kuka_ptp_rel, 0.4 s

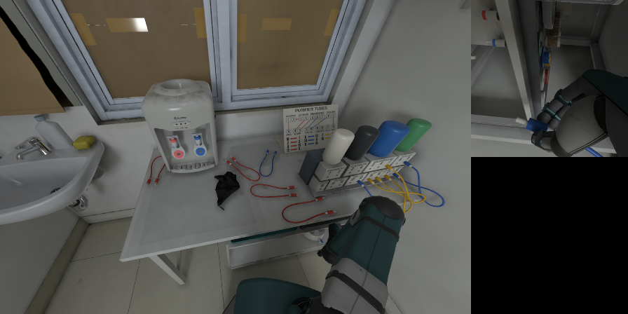R joints 33 77 110 -78 -54, 505 -311 497, 27 -76 -60, 96 15 24, 9, tips 15 32 124, 21 57 125, 4 55 125. Torso joints 437. Base. Camera 22 190 1397, 73 15 -66, 20 -98 0

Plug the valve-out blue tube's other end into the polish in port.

GRIP(0.0)
